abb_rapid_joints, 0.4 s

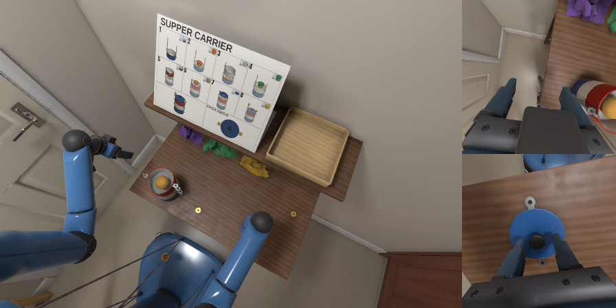R joints 5 -2 94 0 -92 -5, 424 -242 46, 0 1 -100, -1 100 1, 49. L joints 31 -3 120 10 -100 -28, 424 378 193, 33 0 -95, 0 -100 0, 80. Torso joints 796. Base. Camera 293 -184 1037, 36 17 -92, 47 -88 2
T_ROB_R: MoveAbsJ [4.7,-1.6,93.5,0.4,-92.2,-5.2], vmax, fine, tool0;
T_ROB_R: g_MoveTo 49.0;
T_ROB_L: MoveAbsJ [30.9,-3.4,120.0,9.8,-99.9,-28.0], vmax, fine, tool0;
T_ROB_L: g_MoveTo 79.8;
Set_torso [795.6];
Set_base [0.0,0.0,0.0];

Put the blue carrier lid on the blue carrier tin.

T_ROB_R: MoveAbsJ [5.1,-1.1,89.5,0.2,-88.6,-5.1], vmax, fine, tool0;
Set_base [0.0,0.2,0.0];
